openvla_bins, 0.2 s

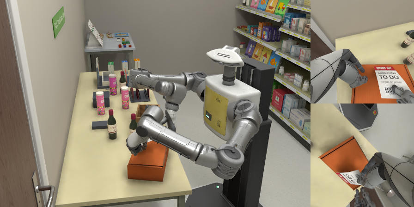R -4 152 1494, -79 61 -9, 57 78 25, 0, tips 17 42 134, 18 55 135, 7 47 73, -11 45 64. L -66 204 1434, 24 58 78, 92 -40 1, 5, tips 16 -36 134, 17 -67 137, 7 -47 80, -11 -44 71. Base. Camera 907, -1 -91 -41

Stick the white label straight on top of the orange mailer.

129 138 133 126 125 128 0 128 128 128 128 128 128 128 128 128 128 128 128 130 125 138 128 128 128 11 128 128 128 128 128 128 128 128 128 128 128 128 128 128 128
